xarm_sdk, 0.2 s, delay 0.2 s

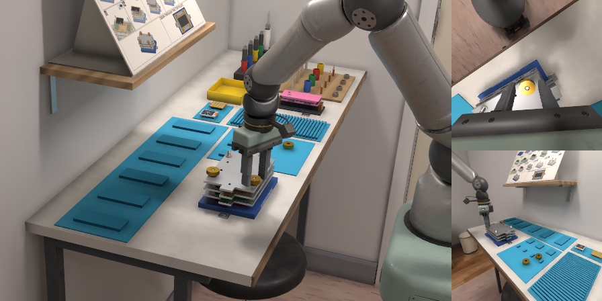R 451 -26 80, 0 0 -100, 45 89 1, 42. Camera 67 1387 839, 28 -86 -43, -94 -33 5
arm.set_servo_cartesian([451.3, -25.5, 79.8, 179.7, 0.1, 153.1])
arm.set_gripper_position(321)

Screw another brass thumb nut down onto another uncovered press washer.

arm.set_servo_cartesian([451.2, -49.7, 108.9, 180.0, 0.2, 184.3])
